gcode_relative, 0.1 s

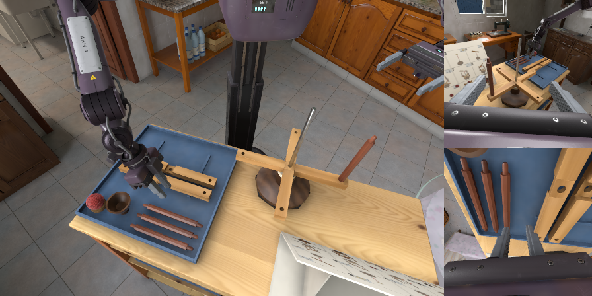R 484 -362 101, 25 38 -89, -94 32 -13, 27. L 377 292 361, 30 -92 -26, -95 -31 0, 110. Base. Camera 830 -241 690, -63 9 -77, 13 99 1

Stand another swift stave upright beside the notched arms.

T1 G91 G1 X4.6 Y-12.2 Z-4.6 A2.0 B1.4 C-2.1 S26.6
